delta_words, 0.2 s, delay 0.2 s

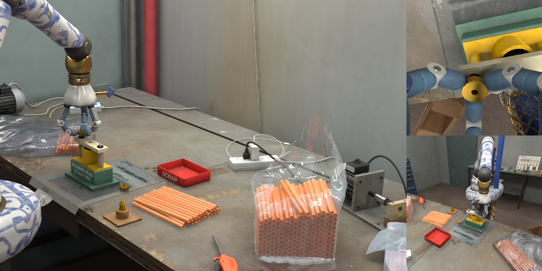R -330 595 1760, 0 100 0, -2 0 -100, 22, tips 0 -19 133, 16 9 133, -17 9 133. Base. Camera 718, 1 32 95, 100 -2 0

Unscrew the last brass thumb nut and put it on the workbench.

R left 1 near 1 ccw 42 close 17t500505496i491494493m509496494
